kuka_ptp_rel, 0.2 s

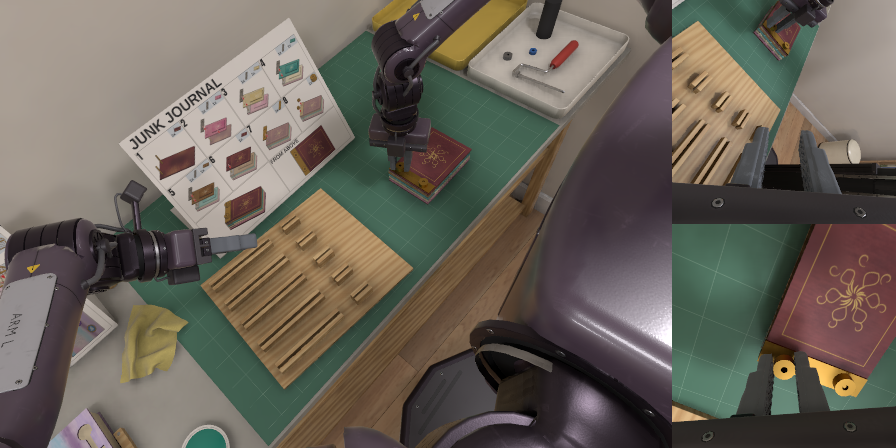R joints 94 38 -131 92 -51 1 -151, 473 -237 62, 0 0 -100, -91 -41 0, 18. L joints 97 46 -118 81 -45 61 -97, 496 133 250, -32 -76 -57, -71 -21 67, 26. Torso joints 825. Base. Camera 118 250 831, 41 -33 -85, -77 -63 -13

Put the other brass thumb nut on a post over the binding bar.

R: PTP_REL {A1 -0.37, A2 -0.09, A3 -0.06, A4 -0.19, A5 0.29, A6 -0.18, A7 -0.05}
R: GRIP(0.1)
